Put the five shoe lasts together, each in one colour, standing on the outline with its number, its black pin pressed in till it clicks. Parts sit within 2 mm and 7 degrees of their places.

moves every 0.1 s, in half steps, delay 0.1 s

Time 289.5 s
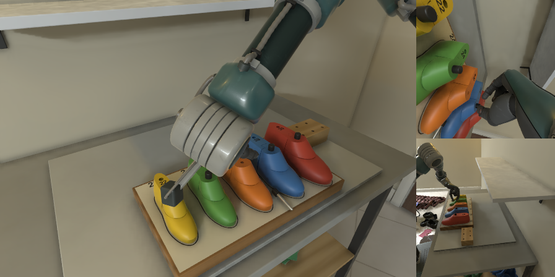C532 R521576349564569535457494590007t515531624i516563625m507543574r490540566l479539559e553492348

R537524485483524536500
R536526487485524536500
R534530487487522536500
R528530488489518533500
R522528491492516525500
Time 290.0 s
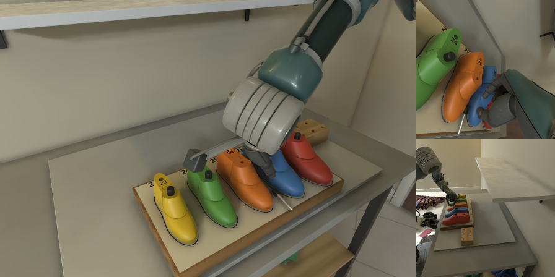C532 R530584344541591511480497598010t515529624i515564625m507543574r490540566l479539559e569496359

R513528494496510516500e516512512
R507530495497506510500
R501520496
R500508498
hold
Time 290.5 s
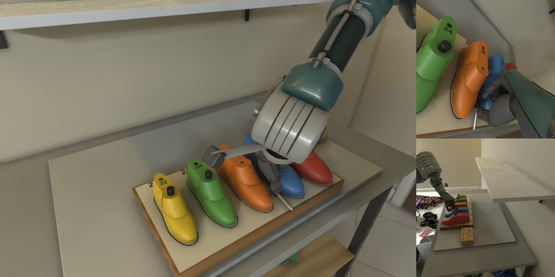C532 R532592343528596503489500599010t515529624i515564625m507543574r490540566l479539559e573499362

hold
R505510497
R508520497
R507520497
R505514497
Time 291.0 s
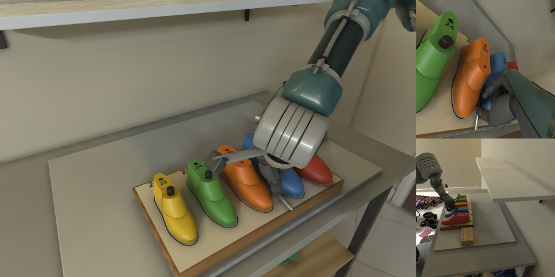C532 R533594343528596503488500599010t515529624i515564625m507543574r490540566l479539559e572501363

R503508496
R502504498
R500502498
hold
hold
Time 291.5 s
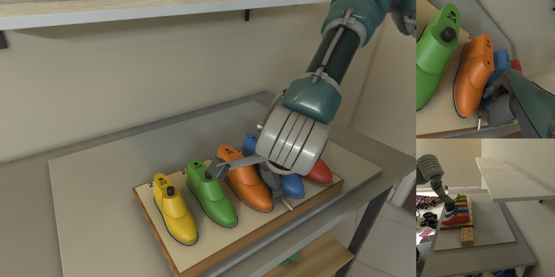C532 R534596343528596503488500599010t515529624i515564625m507543574r490540566l479539559e571502364

hold
hold
hold
hold
hold
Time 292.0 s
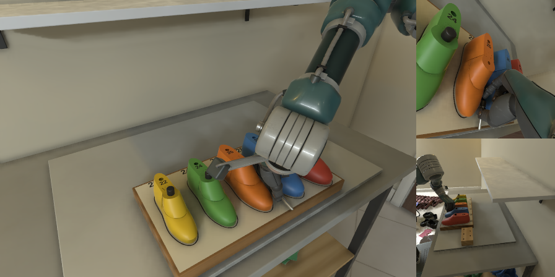C532 R534597343528596503488500599010t515529624i515564625m507543574r490540566l479539559e571502364

hold
hold
Rt500504500i500497500
hold
Rt500504500i500496500
Rt500503500i500496500
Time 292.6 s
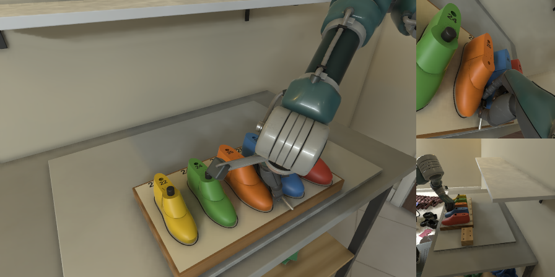C532 R534596343528596503488500599006t515532624i516562625m507543574r490540566l479539559e571502364

Rt500503500i500496500
Rt500503500i501496500
Rt500501500i500499500
Rt500503499i500496499m500500499r500501498l500500499
Rm500500497r500500497l500500498
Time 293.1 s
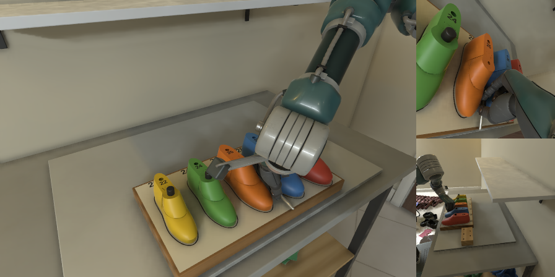C532 R534596343528596503488500599002t515535624i516559626m507543574r490540566l479539559e571502364

Rt501505499i501495499l500500497
Rm500500497r500500497
Rt500504499m500500497l500501498
hold
Ri500497499r499501499
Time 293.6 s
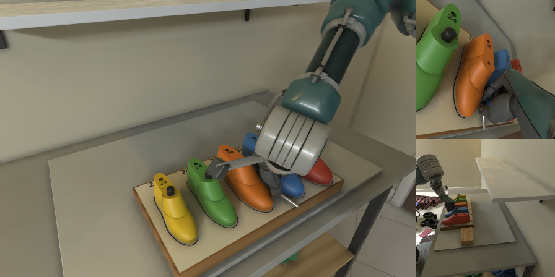C532 R534596343528596503488500599000t516538624i516556625m507543570r490540562l479539556e571502364

R500498498t500502500
R500494498
R501492496
R501494496r500500499l501500499
Rt500498501i500503501m499500506r500499505l501499504
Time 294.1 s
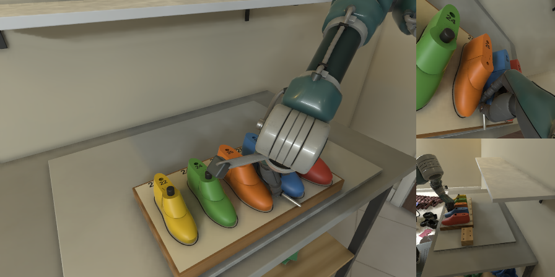C532 R534596343528596503488500599000t515540624i517553624m507543568r490541561l478540555e572502363

Rt500502501i500499501
Ri500498501
Rt499504500i500496500l500500501
R498496498t500505499i501495499m500500499r500500499
R500500498t500506498i501494498m501500497r500501498l500500498
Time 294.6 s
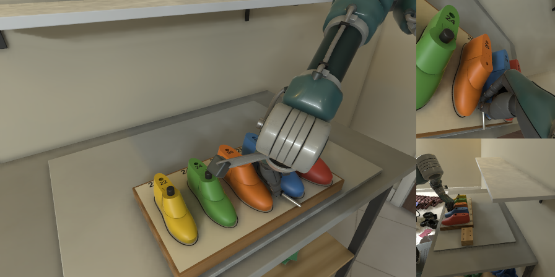C532 R534595343528596503488500599000t515541625i516553626m506543574r490540566l479539559e572502363

Rr500500497
Rm500500497r500500497l501500497
Rm500500497r500500497l501501498
Rr500501498l500501498
R501498496
R501492496r500501499e502494500
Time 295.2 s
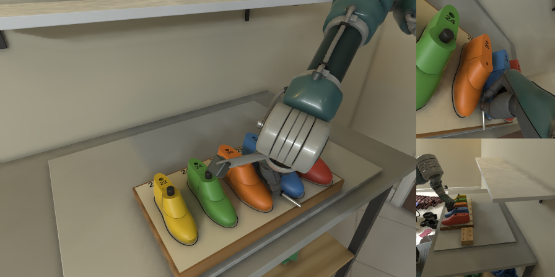C532 R534595343528596503488500599000t515541624i516553626m506543569r490541561l479540556e572502363

R498480498e502482500
R498468498e502470502
R500456498t500504498i501496498m500500499e504460501
R500448498e508454499
R501450496i501496499e506456501
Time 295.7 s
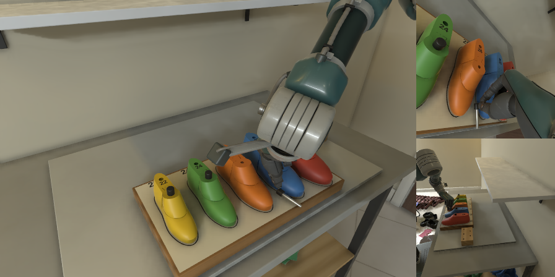C532 R534589343528596503488500599000t515541624i517553626m506543569r490541561l478540555e572495363

R501454496e502458500
R500458498e500458502
R498456498e502458500
R499460496e502462502
R501460496e502462502
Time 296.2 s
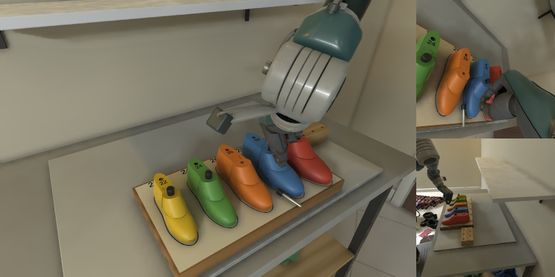C532 R534576343528596503488500599000t515541624i517553626m507543568r490541561l478540555e573483363

R500460498e500460502
R500456498e502456500
R500458498e502458500
R501458496e502460502
R501460496t500504499i500497499e500462502
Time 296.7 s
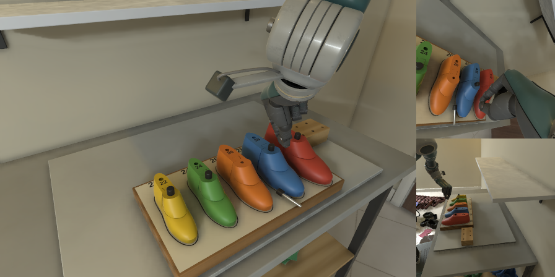C532 R534565343528596503488500599000t515541624i517553626m507543568r490541561l478540555e573472363

R498466498e495464503
R498480498i501497499e493476503
hold
R501498496
hold
